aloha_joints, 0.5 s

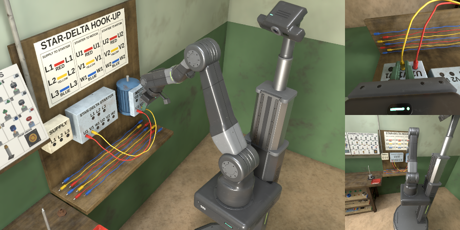R joints 91 36 83 8 36 -15, -2 -589 971, 7 -43 -90, 99 15 0, 12. Torso joints 437. Base. Camera 939 464 1903, -60 -56 -57, -68 73 0
[1.595, 0.621, 1.454, 0.133, 0.628, -0.269, 0.11, 0.437, 0.000, 0.000, 0.000]

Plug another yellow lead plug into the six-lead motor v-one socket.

[1.600, 0.611, 1.470, 0.155, 0.598, -0.291, 0.24, 0.437, 0.000, -0.001, 0.001]
